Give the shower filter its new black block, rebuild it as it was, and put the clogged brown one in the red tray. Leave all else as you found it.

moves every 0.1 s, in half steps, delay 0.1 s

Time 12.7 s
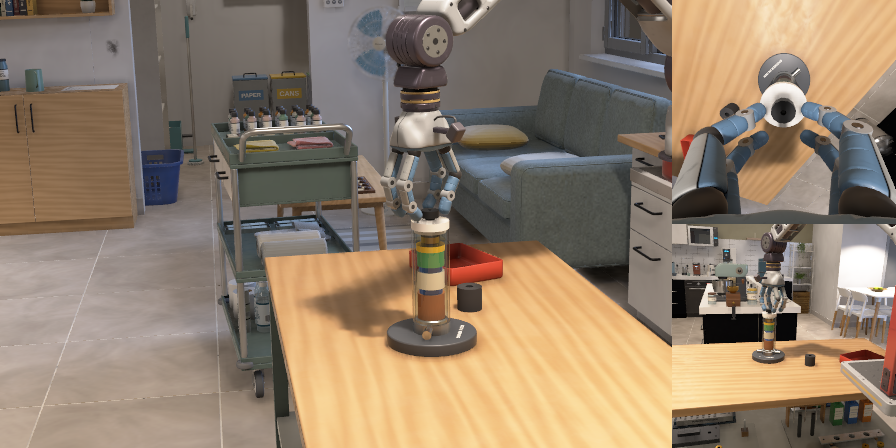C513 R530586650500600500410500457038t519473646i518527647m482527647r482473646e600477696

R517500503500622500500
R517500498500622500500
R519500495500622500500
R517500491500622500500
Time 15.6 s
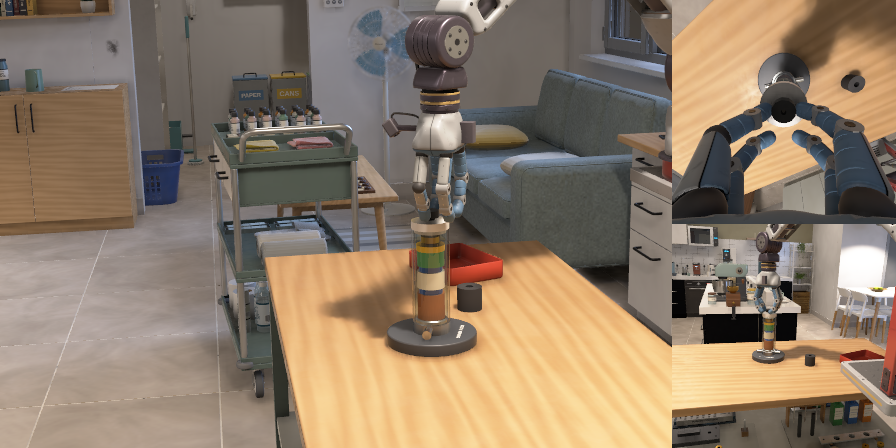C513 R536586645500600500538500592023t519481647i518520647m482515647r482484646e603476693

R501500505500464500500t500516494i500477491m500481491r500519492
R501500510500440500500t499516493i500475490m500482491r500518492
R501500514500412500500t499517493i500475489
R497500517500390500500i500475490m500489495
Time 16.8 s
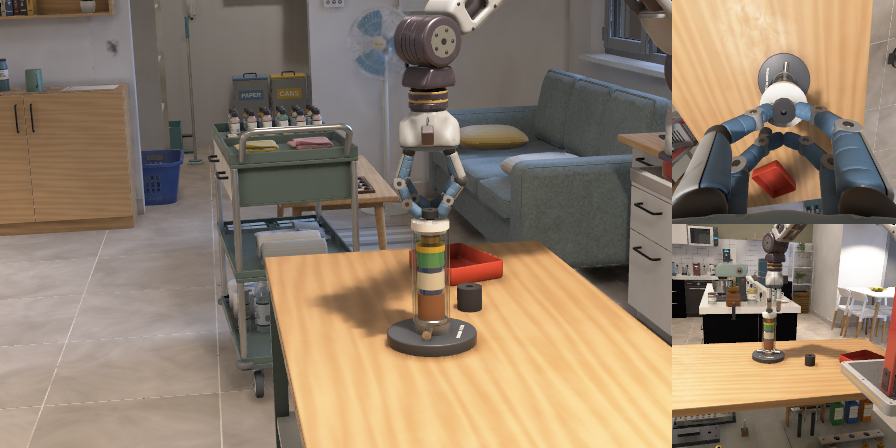C513 R532586651500600500401500486020t518482646i518518647m482505642r482494642e600476696

R482500492500374500500
R484500488500374500500
R487500486500374500500
R491500483500374500500
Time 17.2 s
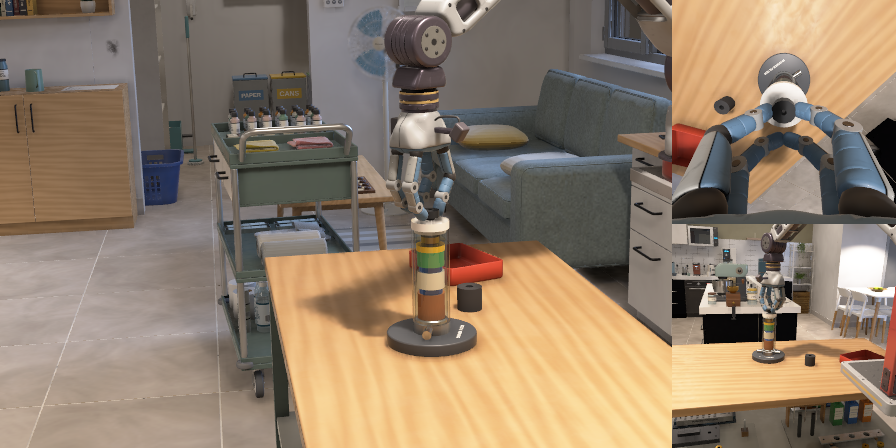C513 R529586649500600500447500415020t518482646i518518647m482505642r482494642e598479695

R495500481500376500500
R497500480500376500500
R502500480500374500500
R505500482500374500500i499476490
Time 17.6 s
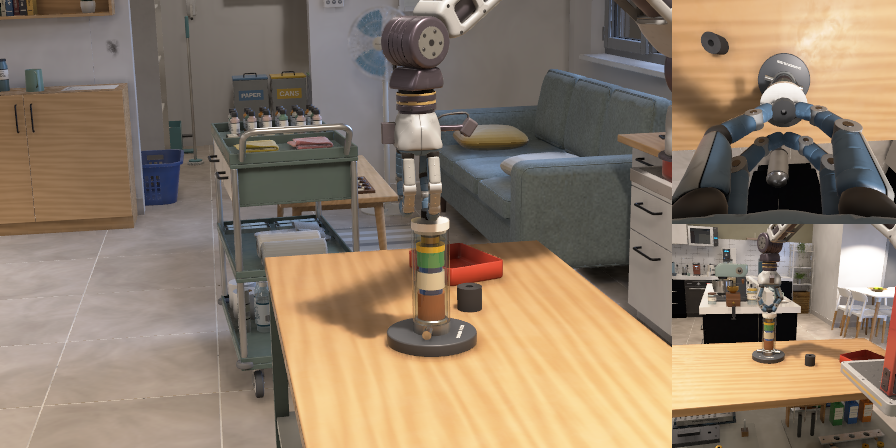C513 R528586645500600500530500405020t518482646i518518647m482505642r482494642e598481693

R511500485500374500500
R512500486500374500500i499476490
R516500488500374500500i499476490
R518500492500376500500i498476490
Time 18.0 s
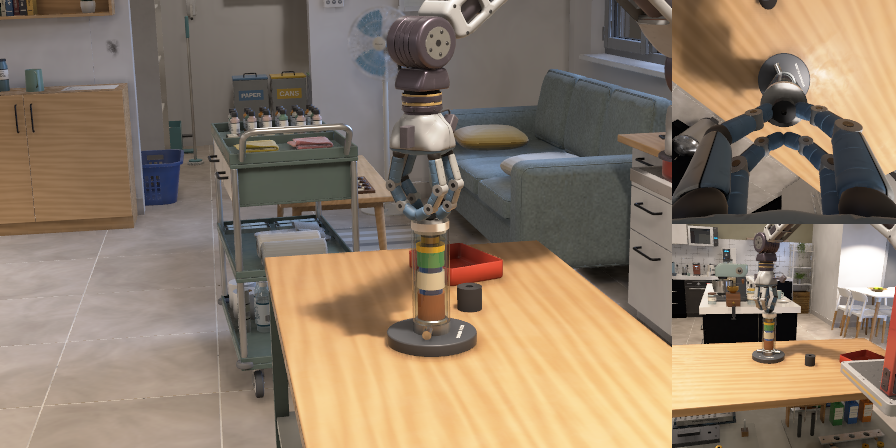C513 R530586643500600500592500461020t518482646i518518647m482505642r482494642e599481691

R520500497500376500500i498476490
R518500501500382500500t501518493i498476490
R511500501500422500500i498476490
R504500500i498476490
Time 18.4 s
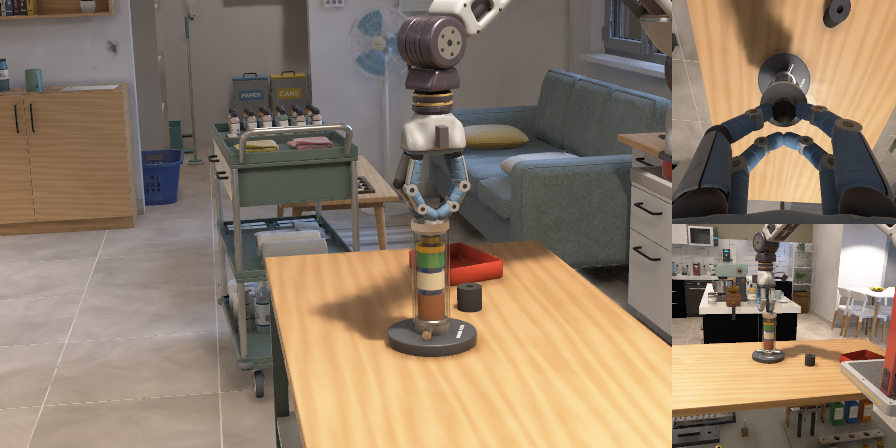C513 R534586642500600500594500534020t519483647i518518647m482505642r482494642e601479692

R500500500500494500500i498476490
Rt499516493i498477490m500490495r500509495
Ri498478491m500491496r500509496
Rt500508497i499488496m500495498r500505498
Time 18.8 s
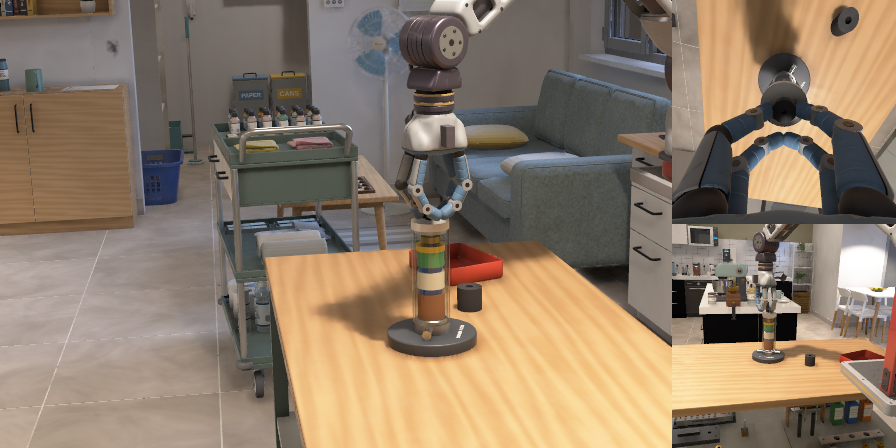C513 R534586642500600500593500537020t519483647i518519647m482505642r482493642e601479692

R500500500498502499500t501500500i500499500m500499500r500501500
R500500500500504500500t501499500i500501500m500501500r500499500
R500500500500504500500
R498500499500508500500t500499500m500501500
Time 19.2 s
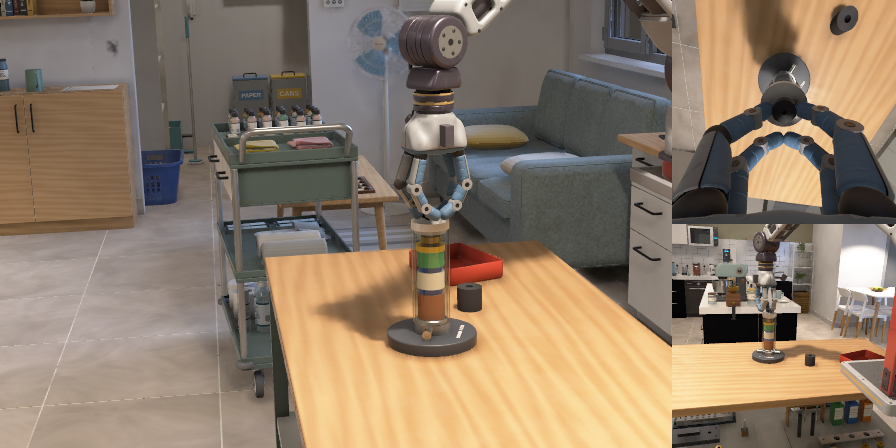C513 R534585642500600500594500535024t520481647i518521647m482506643r482492643e601479692

R497500501500518500500i500501500r500499500
R494500499500540500500t500496499i500504499m500505500r500495500
R489500499500564500500t499493499i500508499m500515502r500487502
R486500501500590500500t499492500m500517503r500484503
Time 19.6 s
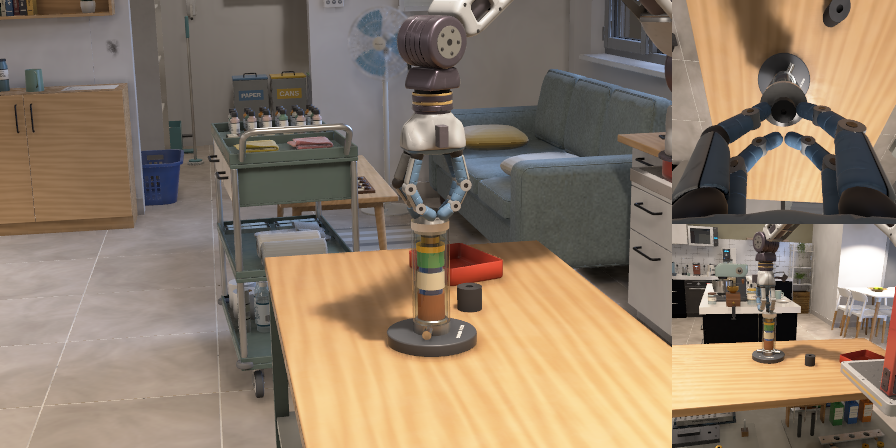C513 R533586642500600500599500510032t519476646i518524646m482512643r482487643e601479691

R485500503500608500500t499496500i500504500m500514503r500487503
R483500506500618500500m500508502r500492502
R483500509500622500500m500505501
R486500513500622500500i500499500r500498500
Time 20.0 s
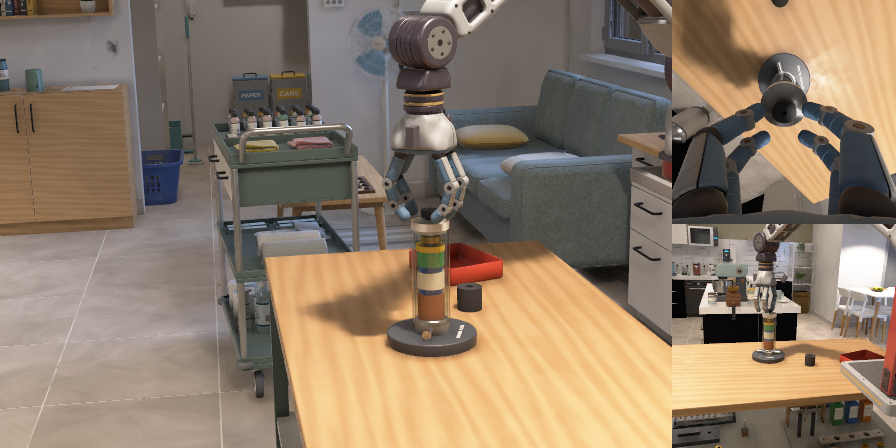C513 R529585643500600500578500437040t518473646i518528646m482526646r482474647e599481692

R491500516500622500500
R493502517500622500500r500499500
R496500519500622500500
R501500519500622500500
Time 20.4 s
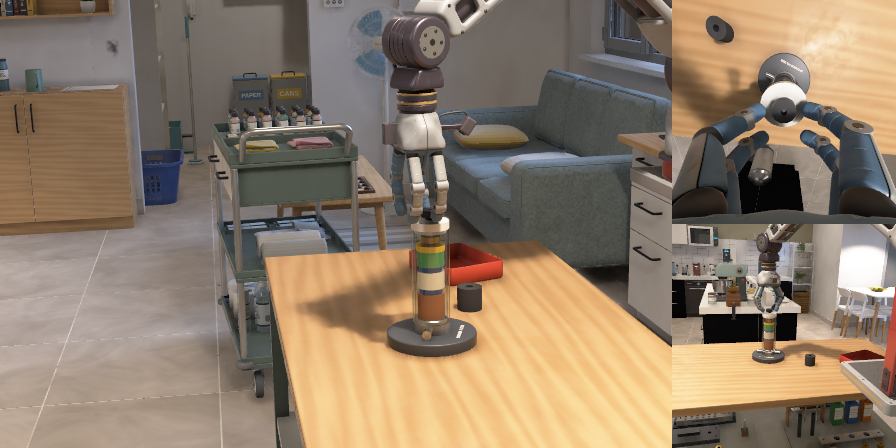C513 R528586646500600500504500400039t518473646i518527646m482527646r482473646e598481694

R506498517500622500500
R510500515500624500500
R511500513500624500500
R512500511500622500500
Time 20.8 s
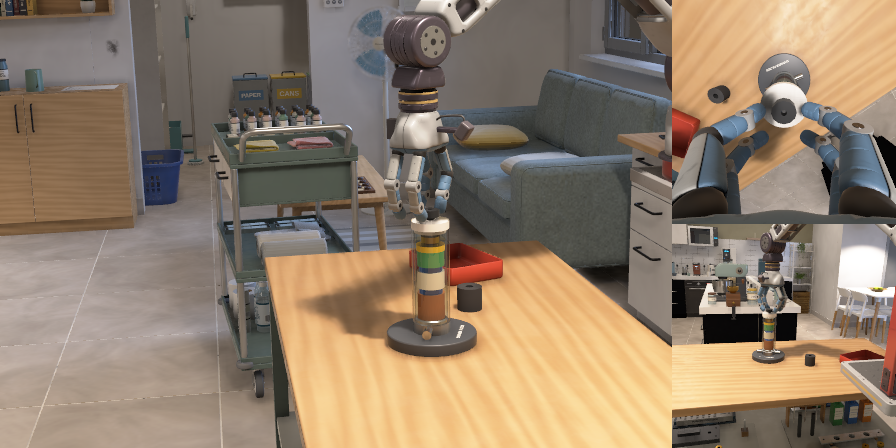C513 R529585650500600500428500431039t518473646i518527646m482527646r482473647e599478695

R516500509500622500500
R518500505500622500500
R520500502500622500500
R518500497500622500500
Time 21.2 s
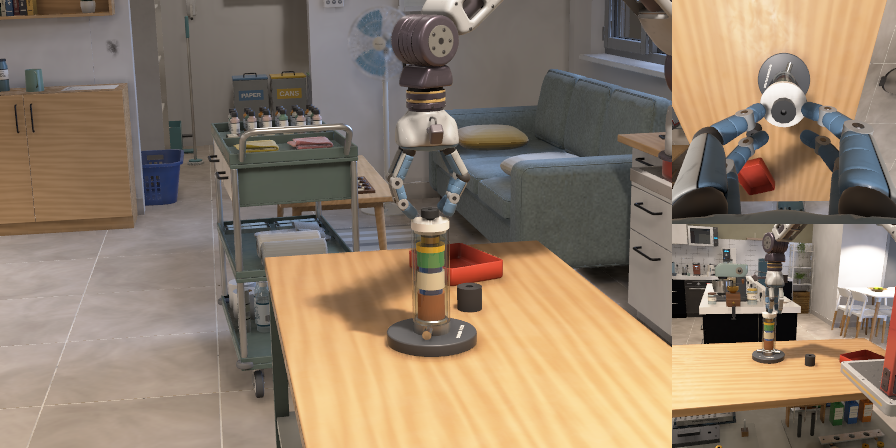C513 R533586651500600500400500508039t518473646i518527646m482527646r482473647e601476696

R518500492500622500500
R516500488500622500500
R512500486500624500500
R509500484500624500500
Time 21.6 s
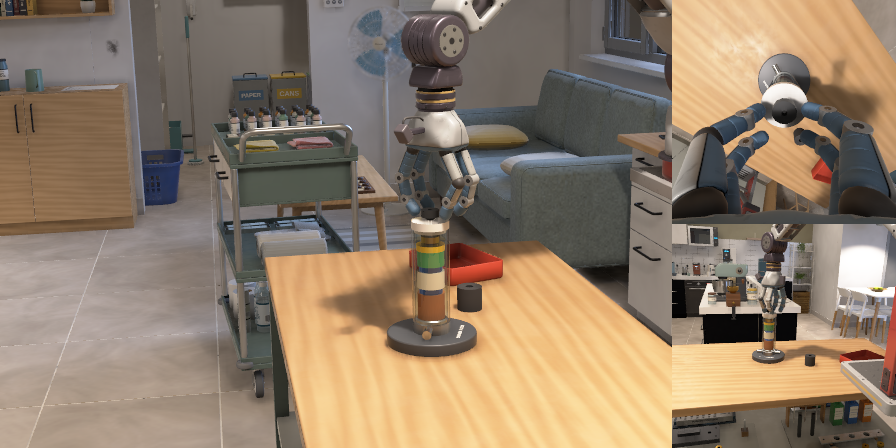C513 R536586649500600500440500580039t518473646i518527646m482527646r482473647e603475695

R505500482500622500500
R503500483500622500500
R498500483500622500500
R497500485500598500500
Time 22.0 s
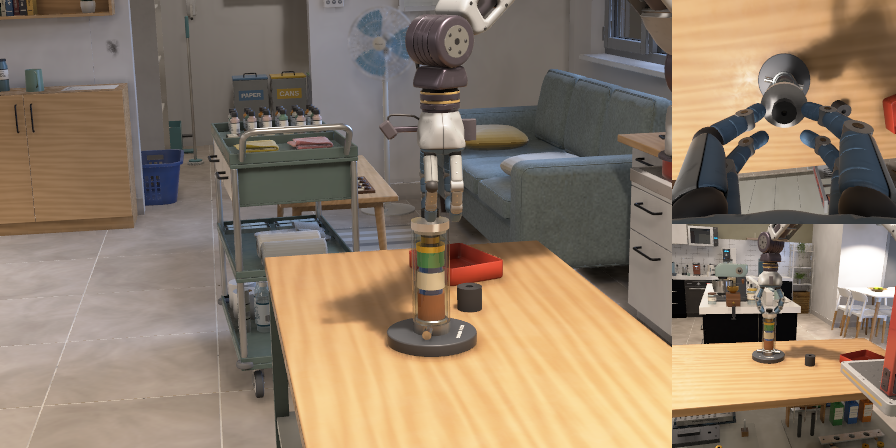C513 R536585646500600500520500598039t518473646i518527646m482527646r482473647e603476694

R498500492500552500500
R501500498500516500500
hold
R500500500
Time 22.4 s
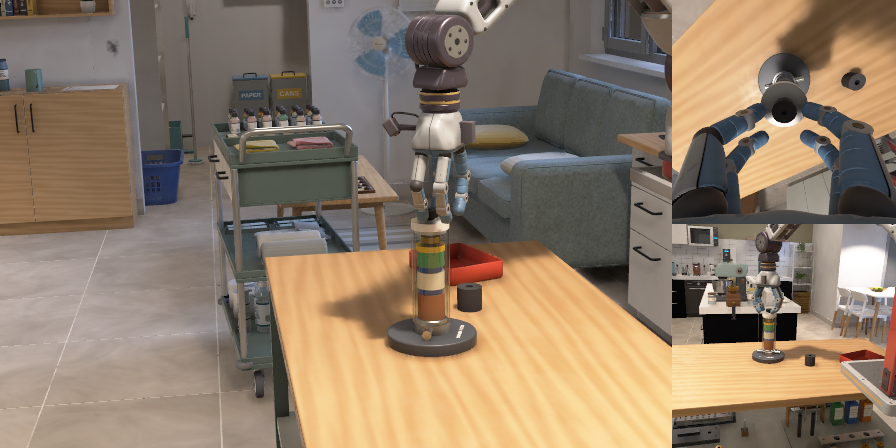C513 R536585645500600500542500591039t518473646i518527646m482527646r482473647e603476693

Rt500501500i500499500m500499500r500502500
R500500500500498500500t500505500i500495500m500495500r500505500
R502500501t500508500i500492500m500492500r500508500
R502500501500496500500t500510500i500490500m500489500r500510500
R502500501t500504500i500496500m500495500r500505500
Rt500499500m500495500r500505500
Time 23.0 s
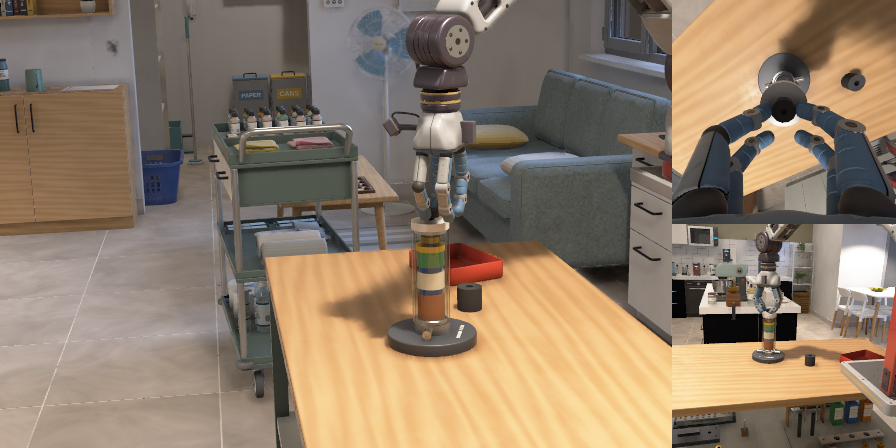C513 R537585645500600500541500591023t518481647i518520647m482518646r482482647e603476693

R502502501500496500500t500504498i500494498m500496498r500504498
R500502500500492500500t500511496i500485495m500487495r500513495
R501500503500484500500t500516494i500478491m500481491r500519491
R501500505500464500500t500516494i500477490m500483492r500517492
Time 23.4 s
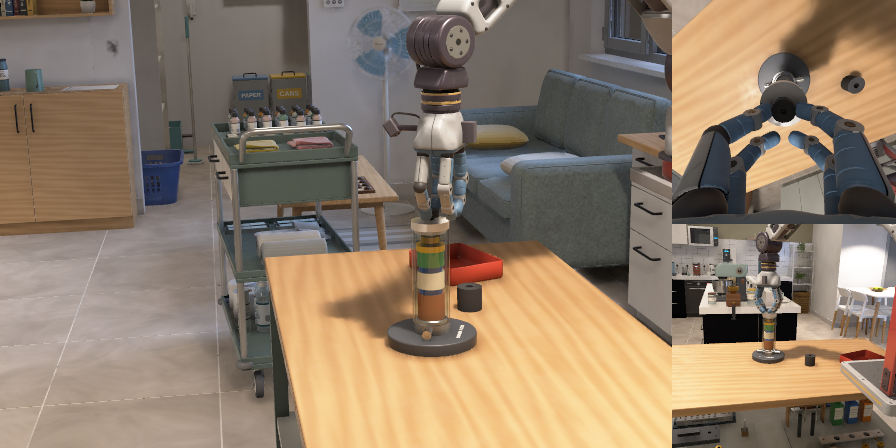C513 R537586645500600500535500594021t519482646i518519646m482507642r482494642e603476693

R501500510500440500500t500516494i500476490m500489495r500511495
R501500514500412500500
R499500518500390500500
R495500518500378500500
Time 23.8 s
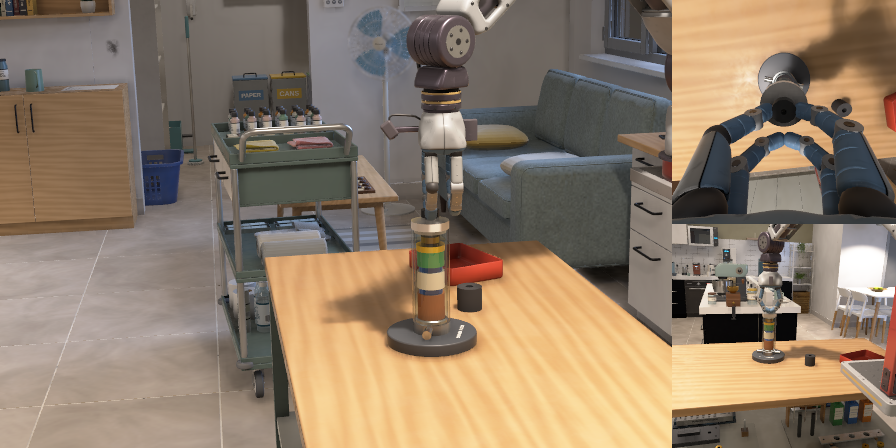C513 R537586647500600500481500598020t519482646i518518646m482506642r482494642e603475695

R491500516500374500500
R488500514500374500500
R484500512500374500500
R482500508500374500500
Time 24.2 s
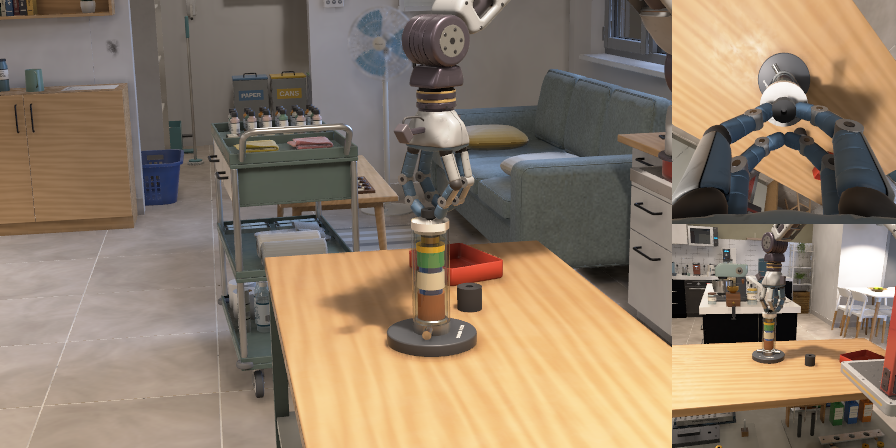C513 R535586651500600500413500549020t519482646i518518646m482506642r482494642e602475696

R482500503500374500500
R482500499500374500500
R482500495500376500500
R484500491500376500500
